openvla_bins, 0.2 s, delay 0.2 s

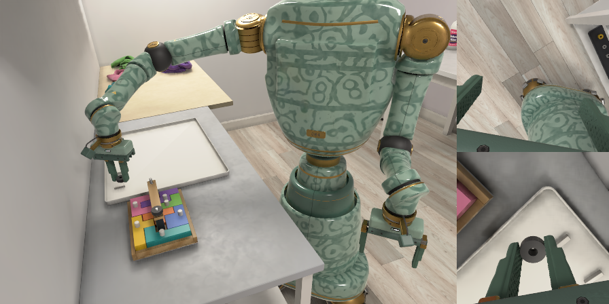R -330 77 987, 6 86 50, -98 -5 20, 27. L 403 259 816, 7 86 51, -89 -18 42, 110. Base. Camera 1373, -7 -86 -51

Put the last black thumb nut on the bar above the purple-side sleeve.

140 120 115 123 75 96 1 128 128 128 128 128 128 255 128 128 128
